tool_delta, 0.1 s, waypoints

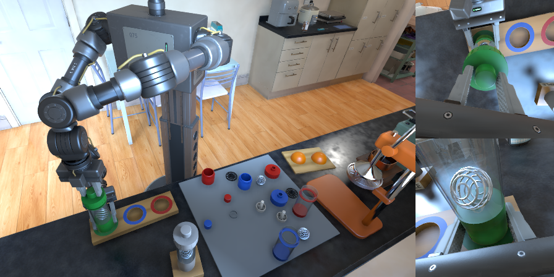R -325 795 452, 40 35 -85, -90 0 -43, 56. L -327 616 452, 0 100 0, 100 0 3, 35. Base. Camera 835, 3 65 76, 100 -5 0

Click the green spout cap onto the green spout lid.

R501500500500501499490 L500500500501500502505 B500500500
